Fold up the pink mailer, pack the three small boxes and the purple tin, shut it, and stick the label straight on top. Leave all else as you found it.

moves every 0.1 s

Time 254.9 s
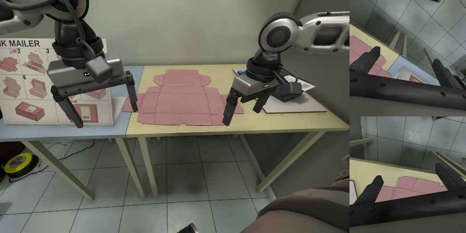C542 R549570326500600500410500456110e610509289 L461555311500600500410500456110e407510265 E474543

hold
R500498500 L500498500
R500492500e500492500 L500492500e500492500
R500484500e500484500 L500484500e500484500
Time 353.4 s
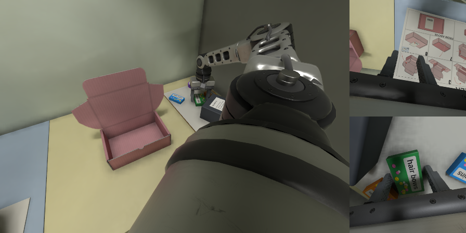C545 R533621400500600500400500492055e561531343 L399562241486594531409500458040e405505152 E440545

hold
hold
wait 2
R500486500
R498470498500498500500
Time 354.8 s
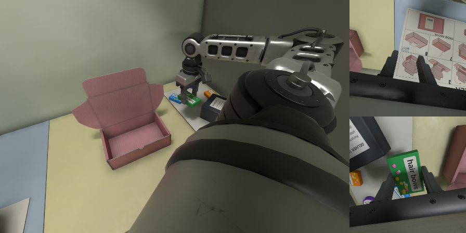C545 R513594364500600501431501427053e577533331 L399561241486594531409500458040e405505152 E440545

R465503430499464500500
R457503439499463500500
R444505452498463500500
R433506464498464500500
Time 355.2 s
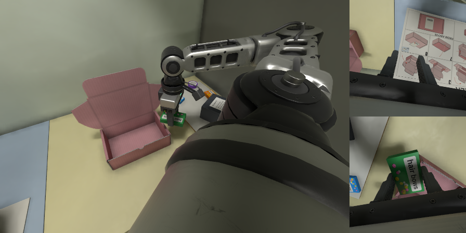C545 R495595339500600501478501403053e566530340 L399561241486594531409500458040e404505152 E440545

R427507471499464499500e416494539
R426507474499465500500e411493527 Le500500500
R430509476499467500500e417495515
R438511480500471501500e427500504
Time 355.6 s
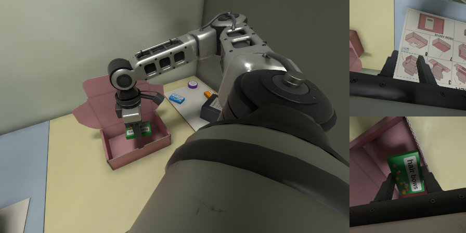C545 R464598328501600500528500404053e530528352 L399562241486594531409500458040e405505152 E440545

R458513486500480501500e452502499
R479513493499490501500
R493509498499496500500
hold
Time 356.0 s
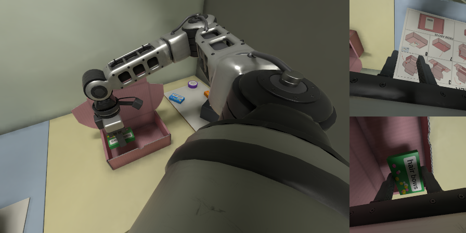C545 R452603324500600500547500412053e516529352 L399561241486594531409500458040e405505152 E440545

hold
R500500500
R500502500
R500514500
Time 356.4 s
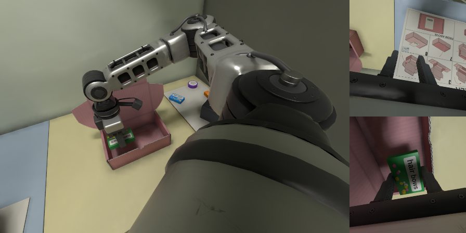C545 R452603324500600500547500412053e516529352 L399561241486594531409500458040e405505152 E440545

R500527501
R499537501
R500541501
R500532500
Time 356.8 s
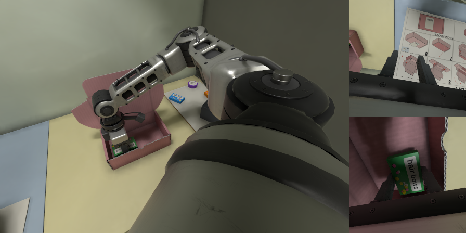C545 R452620324501600500547499412053e513535351 L399561241486594531409500458040e405505152 E440545

R500519500500500501509
R500508500
hold
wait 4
R500499501
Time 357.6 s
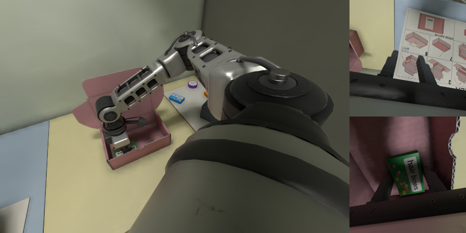C545 R452623324500600500547500412062e512537351 L399561241486594531409500458040e405505152 E440545

hold
hold
hold
R500486500
R501470500e505484502
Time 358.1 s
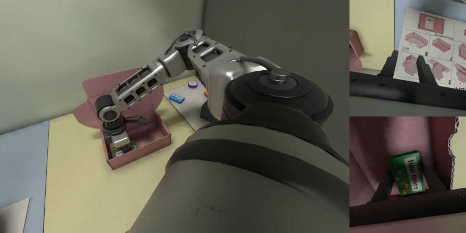C545 R452622325500600500547500412062e513537351 L399561241486594531409500458040e405505152 E440545

R505453501500499500500
R513445505500498500505
R534456512499496502500
R554474519498494503505
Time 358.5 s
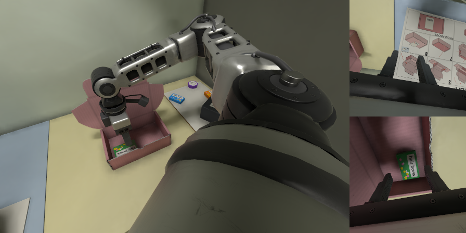C545 R459600327498600500550501413067e526528352 L399562241486594531409500458040e405505152 E440545

R568488525497492503500
R573493527497491503505
R575495526497491504500
R575496527497491504505e580509448
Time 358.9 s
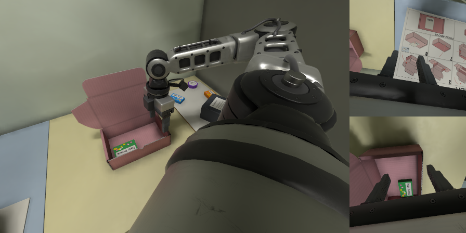C545 R489596338492600495560500420077e564530341 L399562241486594531409500458040e405505152 E440545

R570497530497491503500e563509448
R559499535497491503506e540509459
R535503549497491503500
R509507561496491503505
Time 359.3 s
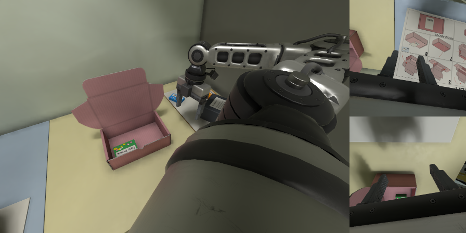C545 R512595350488599490569501427088e582533325 L399561241486594531409500458040e405505152 E440545

R491509568496491502500
R484510570497492502505
R482510564498493502500
R484509555499494502500
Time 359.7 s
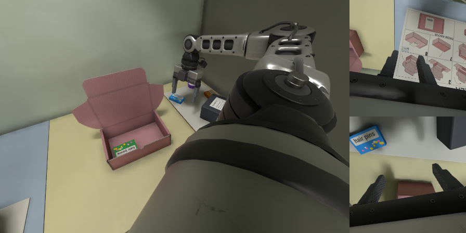C545 R508599381485597481578500437098e565531341 L399562241486594531409500458040e405505152 E440545

R485507550499494501500
R487506544499495501500
R488506538499496501500
R492505525
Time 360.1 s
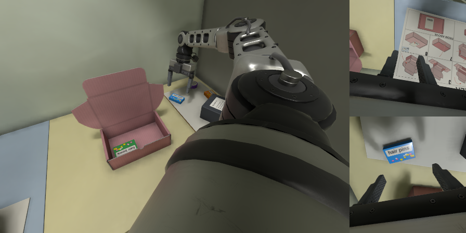C545 R504602398484596478582500443098e543531350 L399562241486594531409500458040e405505152 E440545

R495503510500499500500
hold
hold
hold
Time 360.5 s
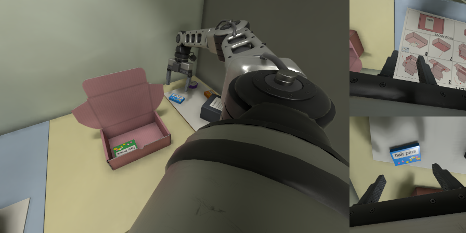C545 R502603403485596477583500444098e538532351 L399562241486594531409500458040e405505152 E440545

hold
R500511501
R500524500
R500535500
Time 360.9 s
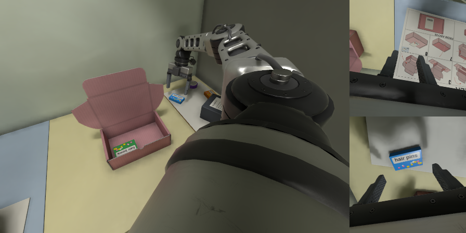C545 R502609403485596477583500444098e536534351 L399562241486594531409500458040e405505152 E440545

R500537500
R500528500
R500517500
R500507500
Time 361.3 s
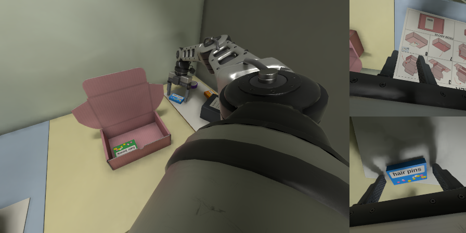C545 R502620403485596477583500444098e531540351 L399562241486594531409500458040e405505152 E440545

R499502500
hold
R500500500500500500473
hold
hold
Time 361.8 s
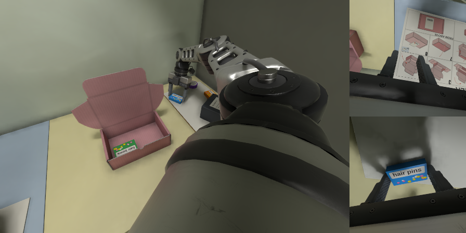C545 R502620403485596477583500444074e530541351 L399562241486594531409500458040e405505152 E440545

hold
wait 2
R500488500
R500475499500501500500
R501468490500506500500e533475499
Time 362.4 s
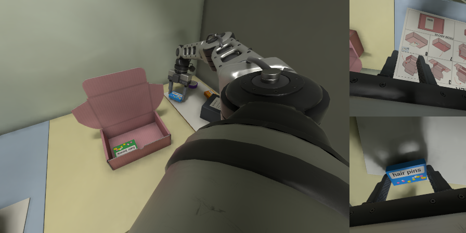C545 R502615402484596477583500444073e534537351 L399562241486594531409500458040e405505152 E440545

R501468480500510500500e546474494
R501472472500513500500
R501480463500518500500
R501487455500522500500
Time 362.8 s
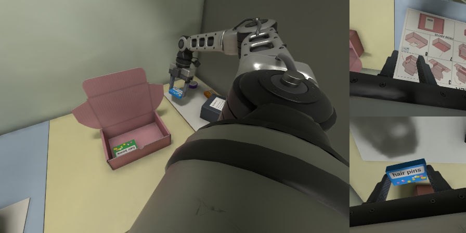C545 R503604391481596481570500428073e555530346 L399562241486594531409500458040e405505152 E440545

R500490449499525501500
R500490443499528501500
R501489437499531500500
R501488433499535500500e538503464
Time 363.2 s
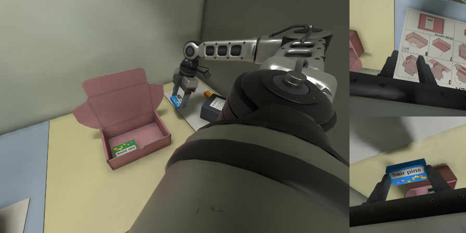C545 R503599368474596491535501406073e575531332 L399562241486594531409500458040e405505152 E440545

R498488432499537500500e532502466
R485491445499536498500e509498490
R471495461498534496500e483498518
R456500474497533496500
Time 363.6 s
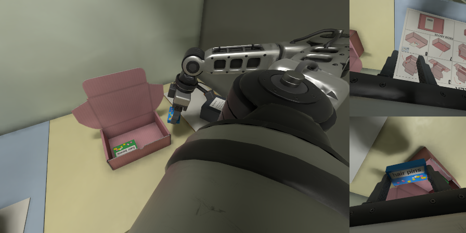C545 R499595347475597504489501401073e580531328 L399561241485594531409500458040e404505152 E440545

R445503484498533498500
R437504490500534500500
R430504494502536503500
R428505496503536504500
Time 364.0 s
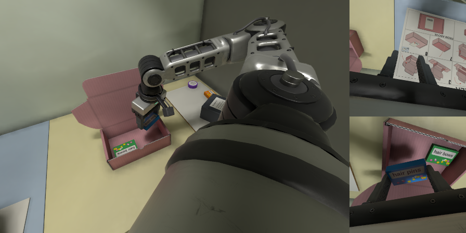C545 R471597340482597516438501422073e550530348 L399562241485594531409500458040e405505152 E440545

R433508497502533504500
R446510498501527502500e430501506
R467512499500517501500e455501500
R484510500500508501500
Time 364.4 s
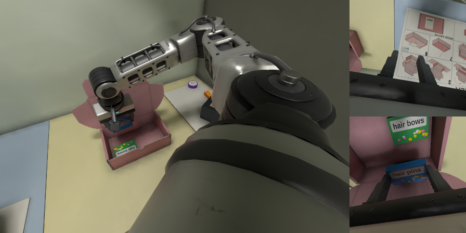C545 R448601339487596525413501451073e520530352 L399562241486594531409500458040e405505152 E440545

R496506500499503501500
hold
hold
hold
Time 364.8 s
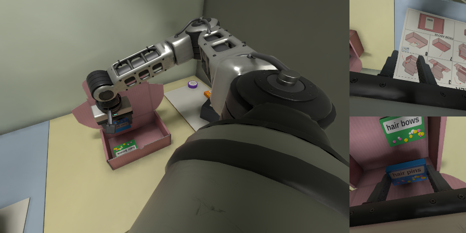C545 R447602339487596524412500453073e519530352 L399561241486594531409500458040e405505152 E440545

R500513500500499500500
R500528500
R500539500
R500541500
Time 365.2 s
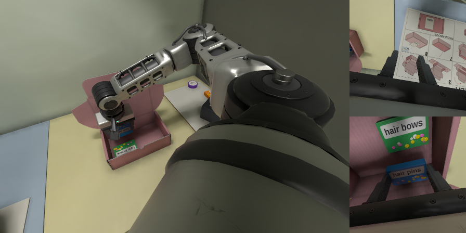C545 R447610339487596524412500453073e517535352 L399561241486594531409500458040e405505152 E440545

R501532500500499500500
R501519500500499500509
R500507500
R500502499
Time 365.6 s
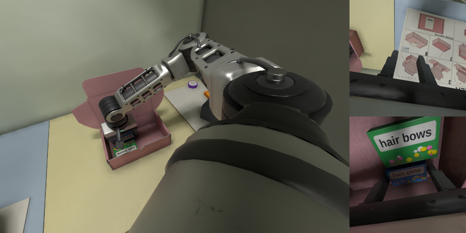C545 R447622339487596524412500452082e515539351 L399561241486594531409500458040e405505152 E440545

hold
hold
hold
R500486500e501491501
R501471501
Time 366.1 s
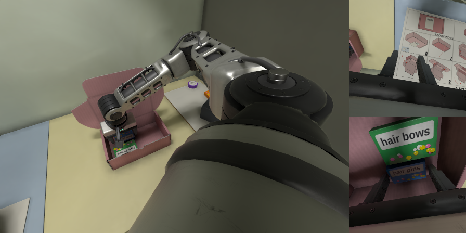C545 R447618339487596524412500452082e515538351 L399562241486594531409500458040e405505152 E440545

R505454502500502500500
R513445503499505500500
R532453507498512499500
R553468511497519498500
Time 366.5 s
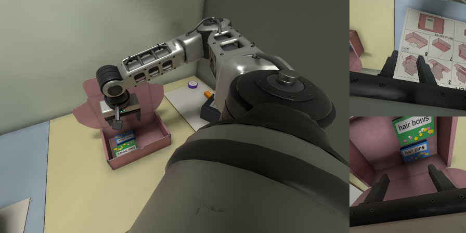C545 R457599341490597523407500463082e526530352 L399562241486594531409500458040e405505152 E440545

R567479515496524498500
R573484516496526499503
R574486517496527499500
R573488521495527499500
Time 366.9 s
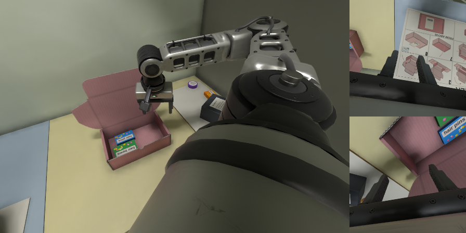C545 R487591348499598519400499500085e555529346 L399562241486594531409500458040e405505152 E440545

R566491532495527500500e559505465
R560495543496527500500e544508468
R553498553496527500500e527507478
R549500559495527501500e512503489
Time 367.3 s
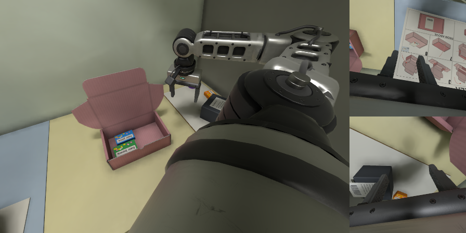C545 R512589367504599511408500539085e575532333 L399561241486594531409500458040e405505152 E440545

R547501562496527501500e503501497
R547500563497527502500e497499503
R547502562497527502500e491498508
R546506559498527502503e485498513
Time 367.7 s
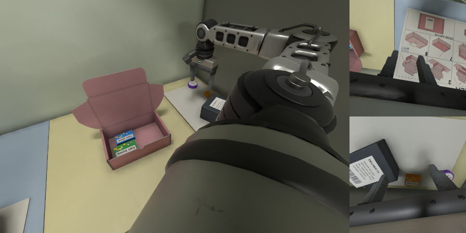C545 R532590393504600503430500572085e574532333 L399562241486594531409500458040e405505152 E440545

R544519552498526503500e481499515
R541530542498525503500
R532532529499520502500
R521526518501513501500
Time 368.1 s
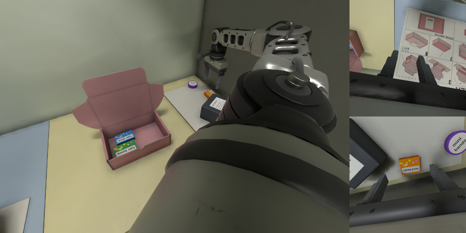C545 R547601408500600499457501590088e566531340 L399561241486594531409500458040e405505152 E440545

R511514510501506500500
R504505504
hold
hold
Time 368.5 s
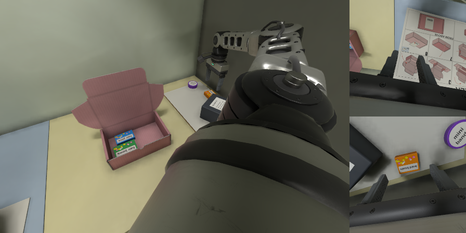C545 R549603410500600500460500592088e563531342 L399562241486594531409500458040e405505152 E440545

R500512500500500500497
R500524500500500500496
R499533501
R500535501
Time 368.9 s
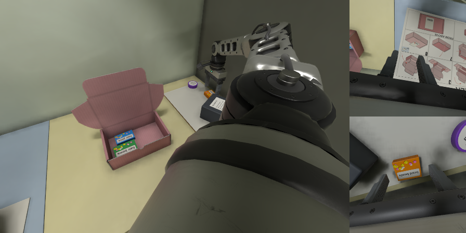C545 R549614410500600499460500592084e560531344 L399562241486594531409500458040e405505152 E440545

R500528501
R501517500
R500508500501500500500
hold
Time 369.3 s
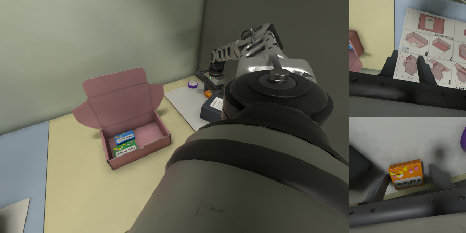C545 R549621410500600500460500592084e555533346 L399562241486594531409500458040e405505152 E440545

R500500500
R501499500500500500472
hold
hold
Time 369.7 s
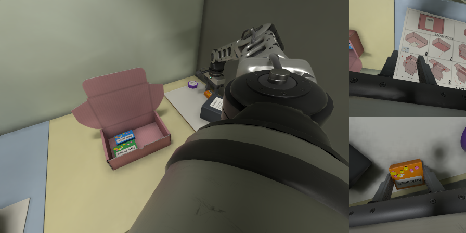C545 R549621410500600500460500592058e555533346 L399562241486594531409500458040e405505152 E440545

hold
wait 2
R499486500
R497470498499499500500
R490453490499493500500
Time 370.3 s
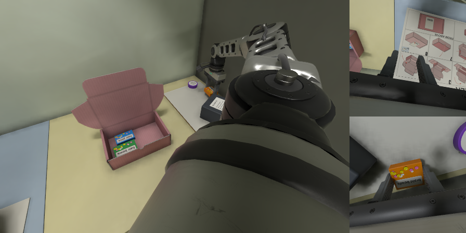C545 R548612409500600499458501591058e559532344 L399562241486594531409500458040e405505152 E440545

R483445480500485500500
R475453468501478500500
R468469456500473500500
R461485445499470499500
